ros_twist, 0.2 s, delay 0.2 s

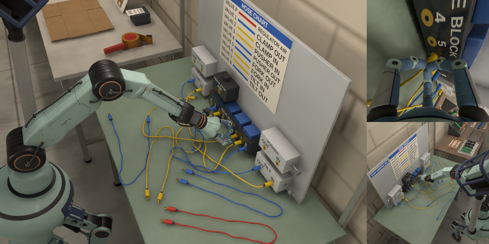R 690 205 42, 78 5 -63, 57 -48 67, 1, tips 0 -10 133, 4 3 129, -10 5 134. Base. Camera 485 -798 1105, 1 72 -70, 100 -2 0

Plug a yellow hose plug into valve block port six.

twist: {linear: {x: -0.022, y: -0.012, z: 0.001}, angular: {x: 0.00, y: 0.00, z: 0.00}}
gripper: {position: 0.000}
thumb: {thumb_x: 0.000, thumb_y: -0.023, thumb_z: 0.010}
index: {index_x: 0.025, index_y: 0.013, index_z: 0.013}
middle: {middle_x: -0.026, middle_y: 0.016, middle_z: 0.014}
cmd_vel: {linear: {x: 0.000, y: 0.000}, angular: {z: 0.00}}
